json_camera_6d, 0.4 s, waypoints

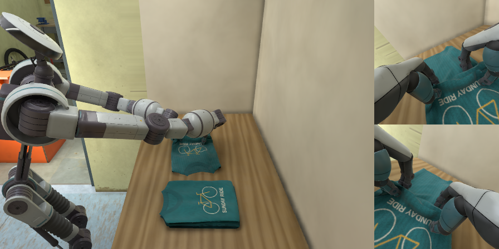R 96 91 1822, -17 85 50, -15 -52 84, 47, tips 21 24 154, 30 91 155, 5 92 155. L -43 82 1802, 19 83 53, 4 53 -85, 3, tips 23 -49 151, 30 -72 154, 7 -72 154. Base. Camera 994, -1 -88 -48
{"right": {"position": [0.096, 0.091, 1.822], "rotation": [-0.974, -0.071, -0.214, -0.146, -0.524, 0.839], "gripper": 0.047, "thumb": [0.021, 0.024, 0.154], "index": [0.030, 0.091, 0.155], "middle": [0.005, 0.092, 0.155]}, "left": {"position": [-0.043, 0.082, 1.802], "rotation": [0.982, -0.180, -0.064, 0.042, 0.529, -0.847], "gripper": 0.003, "thumb": [0.023, -0.049, 0.151], "index": [0.030, -0.072, 0.154], "middle": [0.007, -0.072, 0.154]}, "base": [0.000, 0.000, 0.000]}

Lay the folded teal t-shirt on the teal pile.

{"right": {"position": [0.096, 0.100, 1.831], "rotation": [-0.975, -0.070, -0.213, -0.146, -0.523, 0.840], "gripper": 0.047, "thumb": [0.021, 0.024, 0.154], "index": [0.030, 0.091, 0.155], "middle": [0.005, 0.092, 0.155]}, "left": {"position": [-0.043, 0.082, 1.802], "rotation": [0.982, -0.180, -0.064, 0.042, 0.529, -0.847], "gripper": 0.000, "thumb": [0.025, -0.073, 0.141], "index": [0.029, -0.054, 0.147], "middle": [0.007, -0.063, 0.150]}, "base": [0.000, 0.000, 0.000]}
